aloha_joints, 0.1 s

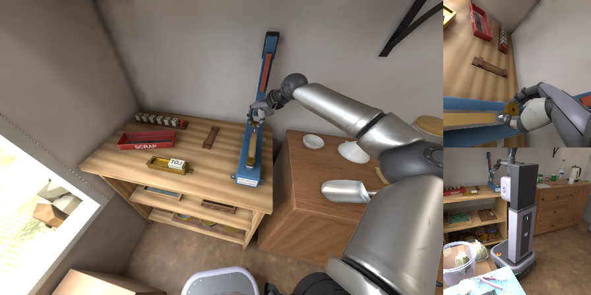R joints 124 51 63 81 -66 -56 -6, 592 -201 928, 0 1 -100, 87 50 0, 21, tips 13 23 104, 20 57 106, 5 57 105, -8 36 47. Torso joints 608. Base. Head -7 46. Camera 131 -12 1282, 69 -8 -72, -12 -99 0
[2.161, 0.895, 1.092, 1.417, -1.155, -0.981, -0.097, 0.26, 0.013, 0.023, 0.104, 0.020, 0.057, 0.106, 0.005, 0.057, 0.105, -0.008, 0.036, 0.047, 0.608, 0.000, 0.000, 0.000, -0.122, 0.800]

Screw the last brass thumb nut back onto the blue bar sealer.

[2.153, 0.899, 1.100, 1.399, -1.134, -0.999, -0.153, 0.08, 0.014, 0.034, 0.101, 0.019, 0.051, 0.104, 0.005, 0.052, 0.103, -0.008, 0.036, 0.046, 0.608, 0.000, 0.000, 0.000, -0.124, 0.799]
